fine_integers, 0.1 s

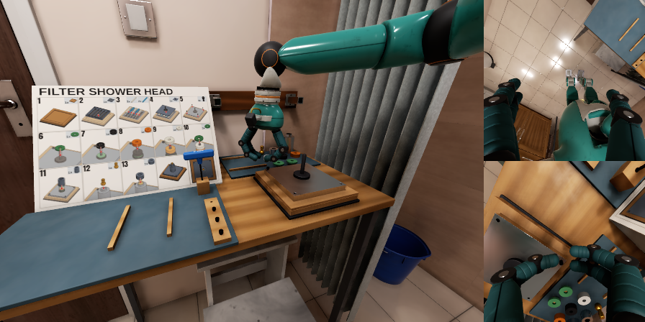R 392 -444 79, 4 2 -100, 99 14 4, 14, tips 0 -16 129, 12 15 131, -12 15 130. L 342 184 389, 0 0 -100, 0 -100 0, 126, tips 0 75 145, 12 -74 147, -12 -74 147. Base. Head -52 22. Camera 165 -73 252, 58 -73 -37, -78 -62 0
39178,-44377,7950,20451,23667,608,1363,0,-1578,12905,1152,1524,13069,-1151,1466,13049,34162,18385,38890,-31413,7,66,12610,0,7514,14544,1151,-7404,14656,-1151,-7404,14655,0,0,0,-9002,3828

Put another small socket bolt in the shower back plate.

39392,-40637,8553,18439,25300,609,1401,0,-1595,12902,1152,1535,13061,-1151,1436,13030,34152,18387,38896,-31417,6,65,12610,0,7514,14544,1152,-7404,14656,-1151,-7404,14655,6,-4,-2,-8995,3827
